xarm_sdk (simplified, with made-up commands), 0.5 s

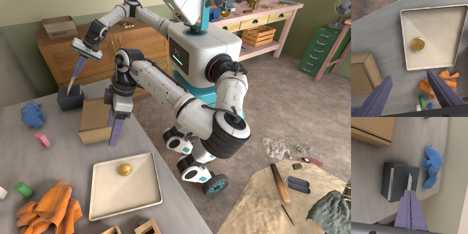R 592 -276 916, 64 -2 -77, 77 -2 64, 0. L 480 217 924, 39 -3 -92, 9 100 0, 80. Base. Camera 444 689 1374, -28 -68 -67, -92 39 -1
right.set_servo_cartesian([592.5, -275.5, 916.3, 140.1, 0.1, 88.5])
right.set_gripper_position(0)
left.set_servo_cartesian([480.1, 217.3, 924.3, 179.8, 23.0, 175.0])
left.set_gripper_position(532)
base.move(0.0, 0.0, 0.0)

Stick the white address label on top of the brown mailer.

right.set_servo_cartesian([594.3, -275.7, 935.6, 140.1, 0.2, 88.4])
left.set_servo_cartesian([480.2, 217.2, 924.4, 179.8, 23.0, 174.9])
